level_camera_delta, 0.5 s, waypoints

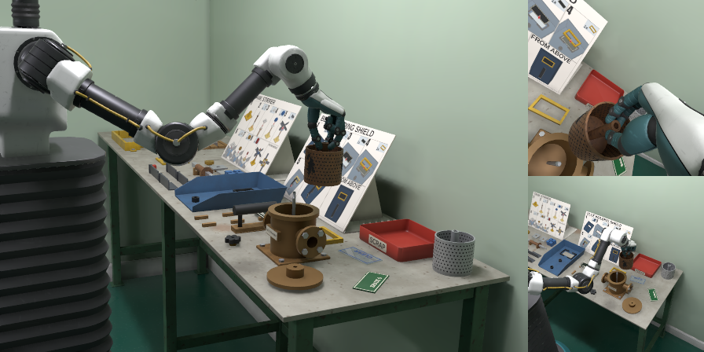R 149 298 1520, 0 100 0, 93 0 36, 8, tips 15 35 124, 25 57 126, 6 59 125, -10 43 56, -22 42 51. Base. Camera 577, 0 24 97, 100 -2 0

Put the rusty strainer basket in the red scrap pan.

R502501501500500500492t504515495i497491496m499493497r500500500l500500500 B580385563
